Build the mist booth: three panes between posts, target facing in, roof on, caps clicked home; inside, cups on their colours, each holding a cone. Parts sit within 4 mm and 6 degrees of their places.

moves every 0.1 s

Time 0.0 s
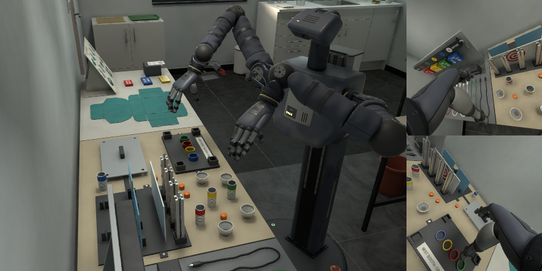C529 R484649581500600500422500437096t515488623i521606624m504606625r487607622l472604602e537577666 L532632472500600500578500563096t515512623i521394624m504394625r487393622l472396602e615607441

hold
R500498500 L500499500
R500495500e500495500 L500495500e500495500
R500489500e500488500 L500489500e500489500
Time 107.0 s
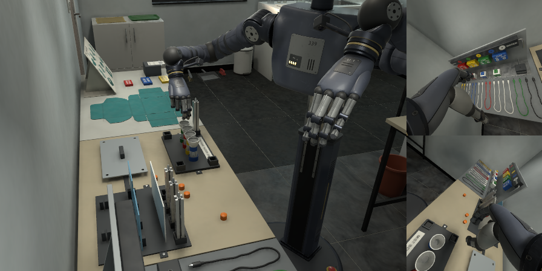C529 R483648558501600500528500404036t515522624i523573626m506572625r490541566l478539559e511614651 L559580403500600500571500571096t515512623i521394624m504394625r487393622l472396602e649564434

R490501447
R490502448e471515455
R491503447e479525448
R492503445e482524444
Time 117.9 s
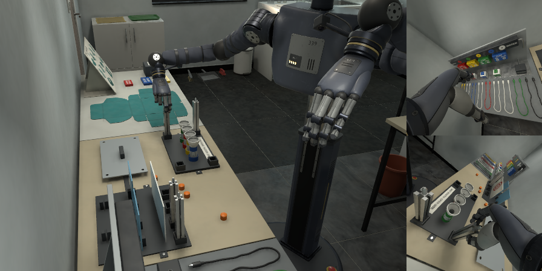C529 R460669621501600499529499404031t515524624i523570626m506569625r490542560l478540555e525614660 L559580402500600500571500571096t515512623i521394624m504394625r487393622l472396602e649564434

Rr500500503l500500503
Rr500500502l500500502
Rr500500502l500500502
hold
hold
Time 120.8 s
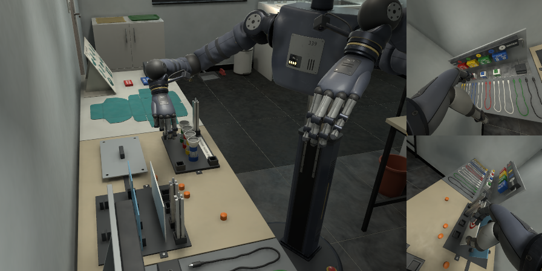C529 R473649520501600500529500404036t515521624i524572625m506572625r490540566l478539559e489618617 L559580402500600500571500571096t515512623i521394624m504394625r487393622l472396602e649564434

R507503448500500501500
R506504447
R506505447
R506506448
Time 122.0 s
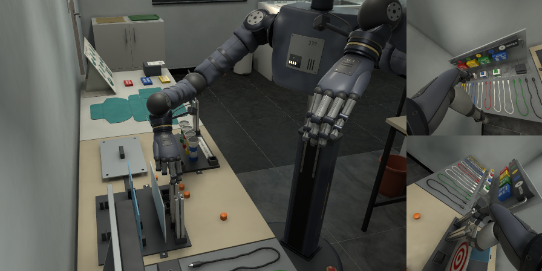C529 R479660476500600500528500404036t515521624i524572625m506572625r490540566l478539559e493623572 L559580403500600500571500571096t515512623i521394624m504394625r487393622l472396602e649564434

hold
hold
R500506501
R501512502
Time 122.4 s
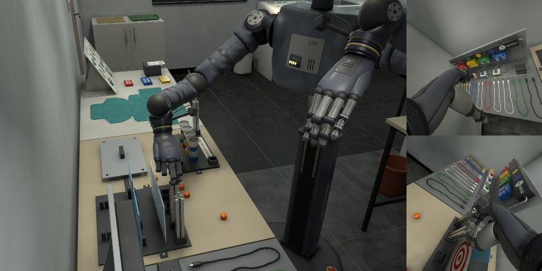C529 R479662476500600500528500404036t515521624i524572625m506572625r490540566l478539559e493624572 L559580402500600500571500571096t515512623i521394624m504394625r487393622l472396602e649564434

R501517502
R500518501500499500500
R500517500
R501513500
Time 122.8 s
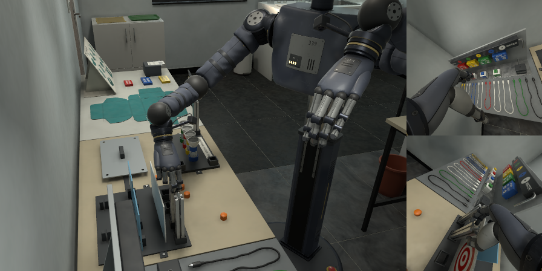C529 R479669476500600500529500404036t515521624i524572625m506572625r490540566l478539559e495626573 L559580402500600500571500571096t515512623i521394624m504394625r487393622l472396602e649564434

R501507500
R500502500
hold
Rt500505500i500497500m500497500
Rt500512500i500489500m500489500
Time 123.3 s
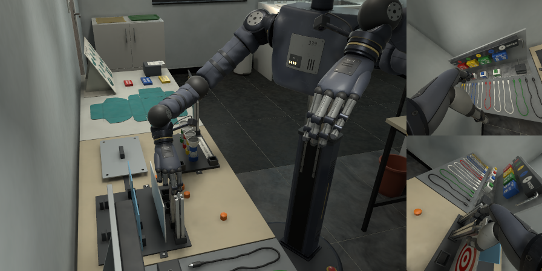C529 R479670476500600500529500404034t515522624i524571625m506572625r490540566l478539559e495626573 L559580403500600500571500571096t515512623i521394624m504394625r487393622l472396602e649564434

Rt500512500m500489500
Rt500502500i500498500m500498500
Rt501508497i499499499m500499498r500500499
Rt502519493i498494497m500494496r500500497l501500497
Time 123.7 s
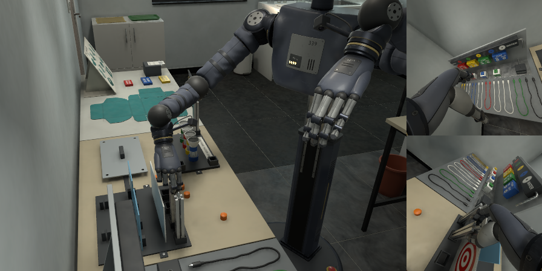C529 R479670476500600500529500404022t515529624i524566625m506566625r490540566l478539559e495626573 L559580402500600500571500571096t515512623i521394624m504394625r487393622l472396602e649564434

Rt503527490i498488496m500488495
Rt503524491i498487496r500500497
Ri498486496m499487495r500500497l501500498
Rl501501498
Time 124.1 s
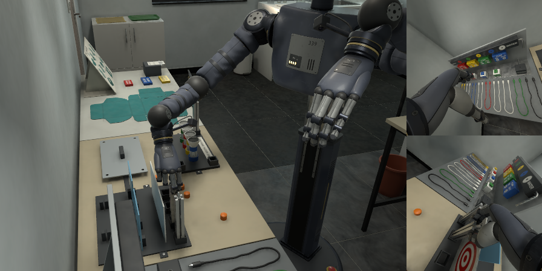C529 R479670476500600500529500404018t515532624i523565625m507565624r490540562l479539556e495626573 L559580402500600500571500571096t515512623i521394624m504394625r487393622l472396602e649564434

Rt502524491r500500497l500500498
Rm500489496r500500497l500500498
hold
R500498500i499487496r500501498l500501498
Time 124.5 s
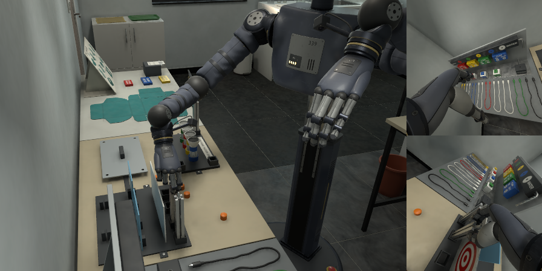C529 R479670476500600500529500404018t515532624i523565625m506564625r490540559l479540553e495626573 L559580402500600500571500571096t515512623i521394624m504394625r487393622l472396602e649564434

R500492500
R500484500
R501477502m499488495r500501499l500501499
R503474506500498500500
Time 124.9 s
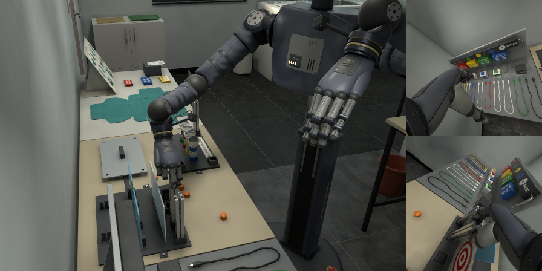C529 R479664476500600500529500404018t515532624i524565625m507565625r490541558l478541552e494625573 L559580402500600500571500571096t515512623i521394624m504394625r487393622l472396602e649564434

R506478515500492500500
R510485526500487500500r499501499
R513491533500484499500
R513493536501482499500
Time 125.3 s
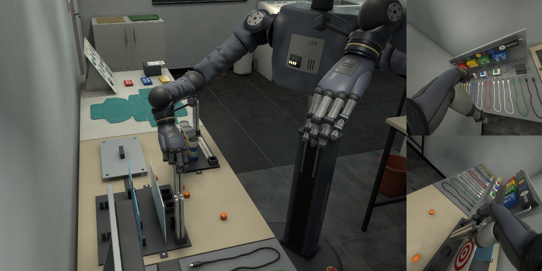C529 R483657486500600499545500411018t515532624i524565625m506564625r490542557l478541551e491624581 L559580402500600500571500571096t515512623i521394624m504394625r487393622l472396602e649564434

R513494537501482500500
R514496536500482500500
R515497536500481499500
R514497537501481499500
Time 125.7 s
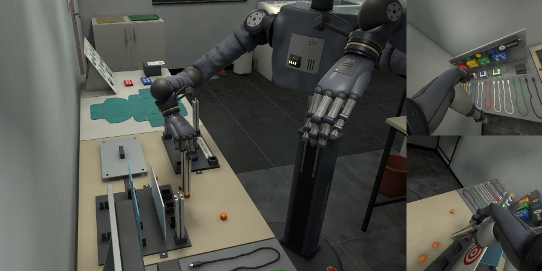C529 R489655502500600499568500427018t515532624i524565625m506564625r490542556l478541551e489624592 L559580402500600500571500571096t515512623i521394624m504394625r487393622l472396602e649564434

R514498537501482500500
R514499537500482500500
R514498536500482499500
R514499536501482499500
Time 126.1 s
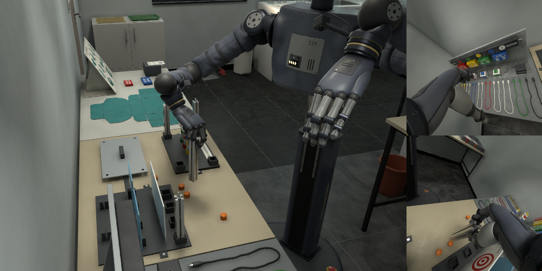C529 R495654518500600499585500448018t515532624i524565625m506564625r490542556l478541551e489622603 L559580402500600500571500571096t515512623i521394624m504394625r487393622l472396602e649564434

R514500536501481499500
R514500537501481500500
R514500537500482500500
R514500536500482499500
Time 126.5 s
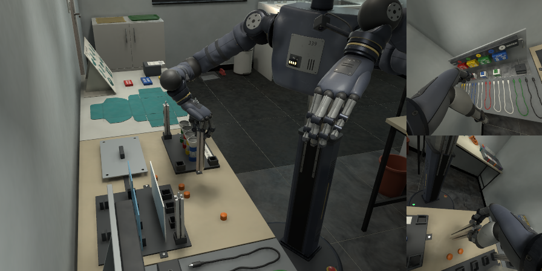C529 R501654534499600499596500474018t515532624i524565625m506564625r490542556l478541551e489620613 L559580402500600500571500571096t515512623i521394624m504394625r487393622l472396602e649564434

R514501536501482499500
R513501536501482500500
R513502536500482500500
R514503536500482500500
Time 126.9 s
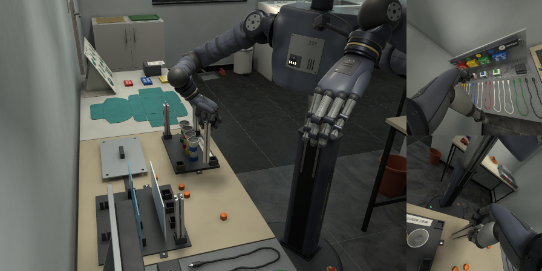C529 R506655550500600499600500501018t515532624i524565625m506564625r490542556l478541551e490616623 L559580402500600500571500571096t515512623i521394624m504394625r487393622l472396602e649564434

R514504535501483500500
R513505533501484500500
R509507525501488499500
R506508516500492499500
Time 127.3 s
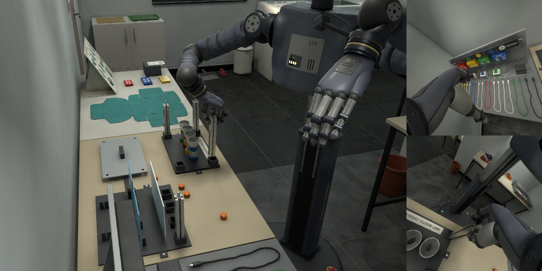C529 R512657564500600500597500524018t515532624i524565625m506564625r490542556l478541551e491611632 L559580403500600500571500571096t515512623i521394624m504394625r487393622l472396602e649564434

R503506508500496500500
hold
hold
R500500499
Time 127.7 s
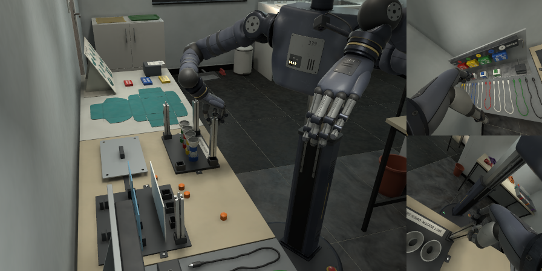C529 R512659566500600500596500528018t515532624i524565625m506564625r490542556l478541551e492610633 L559580402500600500571500571096t515512623i521394624m504394625r487393622l472396602e649564434

hold
hold
hold
R500505500500498499500
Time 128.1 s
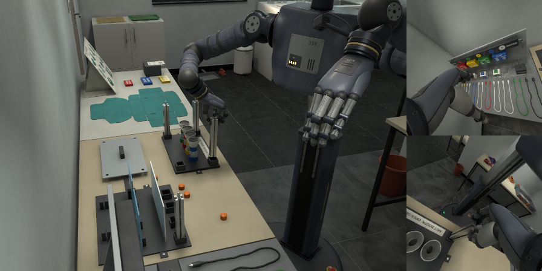C529 R512659566500600500596500528018t515532624i524565625m506564625r490542556l478541551e492610633 L559580403500600500571500571096t515512623i521394624m504394625r487393622l472396602e649564434

R500512500500497499500
R499515500500498499500
R500514501
R500514501
